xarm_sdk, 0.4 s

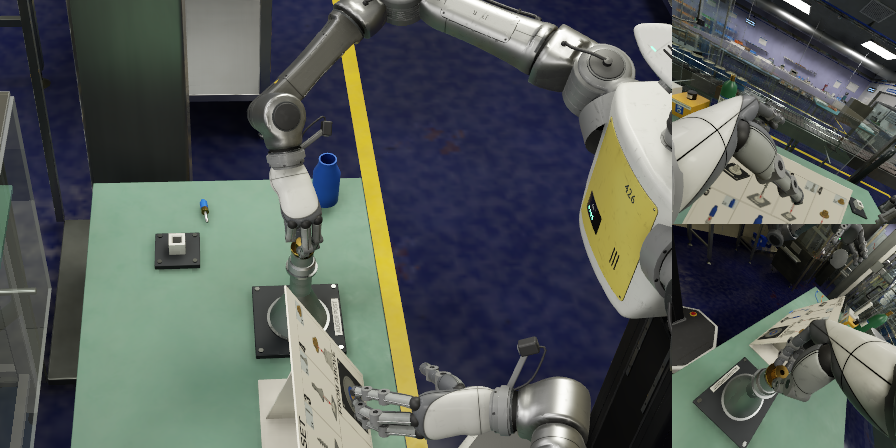R 602 -154 229, -1 -2 -100, -19 98 -2, 16, tips 16 33 134, 26 65 136, 6 66 135, -11 46 60. L 535 277 395, 46 -77 -44, -88 -46 -12, 104, tips 9 10 133, 25 -112 135, 6 -113 135, -11 -113 131. Base. Camera 818 1113 1595, -15 -68 -72, -99 14 7
right.set_servo_cartesian([602.2, -153.8, 229.4, -179.1, -0.6, -169.2])
right.set_gripper_position(134)
right.move_thumb(15.7, 33.2, 134.1)
right.move_index(26.2, 65.3, 135.6)
right.move_middle(6.1, 66.2, 134.9)
right.move_ring(-10.7, 46.2, 60.1)
left.set_servo_cartesian([534.9, 276.5, 395.0, -164.9, -63.0, -75.7])
left.set_gripper_position(850)
left.move_thumb(8.8, 9.9, 133.1)
left.move_index(24.9, -112.5, 134.8)
left.move_middle(6.5, -112.5, 135.3)
left.move_ring(-11.4, -113.2, 131.3)
base.move(0.0, 0.0, 0.0)

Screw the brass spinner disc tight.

right.set_servo_cartesian([601.9, -153.4, 228.6, -179.8, 0.1, -215.2])
right.set_gripper_position(14)
right.move_thumb(16.7, 54.2, 127.1)
right.move_index(23.9, 54.0, 131.9)
right.move_middle(6.0, 58.1, 131.9)
right.move_ring(-10.6, 46.2, 60.0)
left.set_servo_cartesian([535.1, 276.1, 395.1, -165.0, -62.9, -75.7])
